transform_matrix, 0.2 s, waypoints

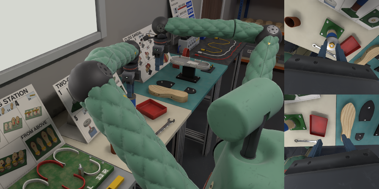R 497 -625 1079, 0 0 -100, 0 -100 0, 64. L 565 -389 1030, 0 0 -100, 9 -100 0, 27. Camera 144 668 1681, 28 -82 -50, -94 -33 1
right matrix: 1.000 0.000 -0.004 0.497 0.000 -1.000 -0.001 -0.625 -0.004 0.001 -1.000 1.079; gripper: 0.064
left matrix: 0.996 0.095 -0.002 0.565 0.095 -0.996 0.001 -0.389 -0.002 -0.001 -1.000 1.030; gripper: 0.027

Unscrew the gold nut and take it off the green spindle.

right matrix: 1.000 0.000 -0.001 0.497 0.000 -1.000 0.001 -0.625 -0.001 -0.001 -1.000 1.079
left matrix: 0.923 -0.384 -0.001 0.564 -0.384 -0.923 0.003 -0.389 -0.002 -0.002 -1.000 1.031
